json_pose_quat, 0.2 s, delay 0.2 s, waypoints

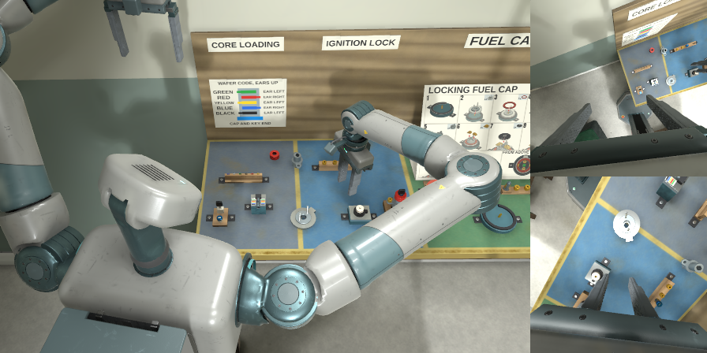R 578 -337 94, -1 0 -100, 81 59 -1, 46. L 560 173 500, 0 0 -100, 0 -100 0, 128. Base. Camera -317 -287 1133, 64 14 -75, 19 -98 -2
{"right": {"position": [0.578, -0.337, 0.094], "rotation": [0.004, -0.455, -0.890, 0.002], "gripper": 0.046}, "left": {"position": [0.560, 0.173, 0.500], "rotation": [0.001, -1.000, 0.000, 0.001], "gripper": 0.128}, "base": [0.000, 0.000, 0.000]}

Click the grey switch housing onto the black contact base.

{"right": {"position": [0.653, -0.248, 0.107], "rotation": [0.002, -0.397, -0.918, 0.001]}, "left": {"position": [0.560, 0.174, 0.501], "rotation": [0.000, -1.000, 0.000, 0.001]}, "base": [0.000, 0.000, 0.001]}
